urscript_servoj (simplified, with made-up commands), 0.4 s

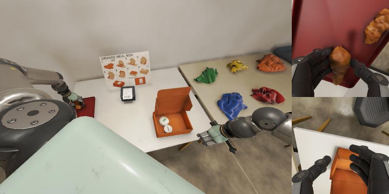R joints 80 45 -98 116 -67 -15 6, 460 -143 165, 10 18 -98, -88 48 0, 40, tips 0 -30 145, 23 28 147, 0 28 147, -23 28 147. L joints 66 87 -123 62 -35 22 51, 237 761 39, 1 0 -100, -90 43 -1, 39, tips 0 29 145, 23 -27 147, 0 -27 147, -23 -24 146. Torso joints 844. Base. Head 32 53. Camera 118 42 782, 51 32 -80, 52 -85 0
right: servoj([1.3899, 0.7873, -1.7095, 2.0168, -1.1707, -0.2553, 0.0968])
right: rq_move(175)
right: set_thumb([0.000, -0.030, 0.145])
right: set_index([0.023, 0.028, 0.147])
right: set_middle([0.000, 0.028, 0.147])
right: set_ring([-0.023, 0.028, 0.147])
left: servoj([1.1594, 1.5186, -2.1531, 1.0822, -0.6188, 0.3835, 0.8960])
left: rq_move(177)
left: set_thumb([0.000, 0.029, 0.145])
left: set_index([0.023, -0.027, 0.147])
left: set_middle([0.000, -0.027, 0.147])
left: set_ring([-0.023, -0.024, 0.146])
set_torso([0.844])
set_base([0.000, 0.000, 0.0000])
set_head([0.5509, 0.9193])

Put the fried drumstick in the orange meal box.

right: servoj([1.3897, 0.7880, -1.7095, 2.0165, -1.1703, -0.2550, 0.0958])
right: rq_move(174)
left: servoj([1.3076, 1.7082, -1.9389, 1.2645, -0.9633, 0.2134, 0.7248])
left: rq_move(207)
left: set_thumb([0.000, 0.020, 0.143])
left: set_index([0.023, -0.023, 0.146])
left: set_middle([0.000, -0.021, 0.146])
left: set_ring([-0.023, -0.021, 0.146])
set_base([0.000, 0.000, 0.0001])
